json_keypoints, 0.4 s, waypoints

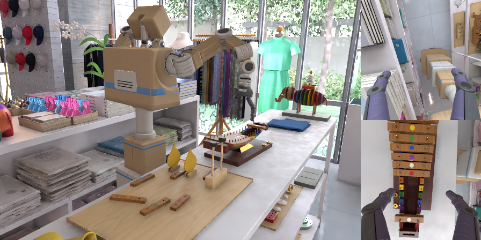R 171 -516 161, -17 -1 -99, -6 100 0, 110, tips 0 -64 146, 0 63 147. L 332 241 255, 0 0 -100, 0 -100 0, 126, tips 0 75 146, 0 -74 147. Base. Camera -1030 -1252 498, 70 66 -25, 69 -73 1
{"right": {"points": [191.3, -514.2, 279.5, 175.0, -580.9, 161.5, 166.7, -450.8, 161.1], "thumb": [0.0, -64.1, 146.3], "index": [0.0, 62.9, 146.6]}, "left": {"points": [332.4, 240.7, 374.8, 332.2, 167.6, 254.8, 332.0, 313.7, 254.7], "thumb": [0.0, 74.6, 146.0], "index": [0.0, -74.0, 146.6]}, "base": [0.0, 0.0, 0.000]}

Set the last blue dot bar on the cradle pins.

{"right": {"points": [65.4, -549.6, 283.0, 47.5, -616.2, 165.1, 38.1, -486.2, 165.1], "thumb": [0.0, -64.0, 146.4]}, "left": {"points": [331.8, 239.4, 375.2, 331.8, 166.3, 255.2, 331.6, 312.4, 255.2]}}
